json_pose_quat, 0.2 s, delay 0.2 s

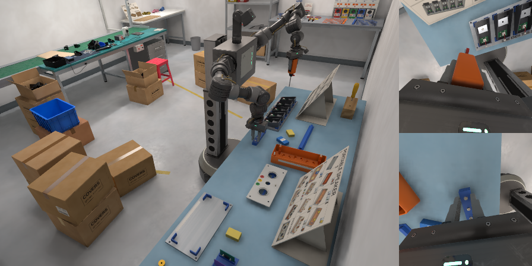R 384 -436 40, 0 0 -100, -100 2 0, 24. L 390 236 245, 0 0 -100, -55 -83 0, 42. Base. Camera 765 -1593 931, -46 68 -57, 85 52 -6
{"right": {"position": [0.384, -0.436, 0.040], "rotation": [0.001, 0.699, -0.715, 0.001], "gripper": 0.024}, "left": {"position": [0.390, 0.236, 0.245], "rotation": [0.001, 0.958, -0.287, 0.000], "gripper": 0.042}, "base": [0.000, 0.000, 0.000]}

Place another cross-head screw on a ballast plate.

{"right": {"position": [0.383, -0.436, 0.034], "rotation": [-0.001, 0.698, -0.716, 0.002]}, "left": {"position": [0.390, 0.236, 0.246], "gripper": 0.032}}
